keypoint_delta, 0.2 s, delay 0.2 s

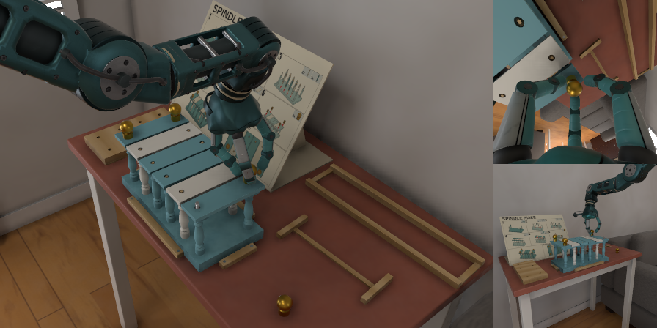R 13 596 741, 25 96 -13, 86 -28 -42, 34, tips 0 -25 153, 22 13 153, -22 13 153. Base. Camera 763, 1 62 78, 100 -1 0

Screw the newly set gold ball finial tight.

R501500468503499517495501606t500500500i500501500m500500500 B500500500
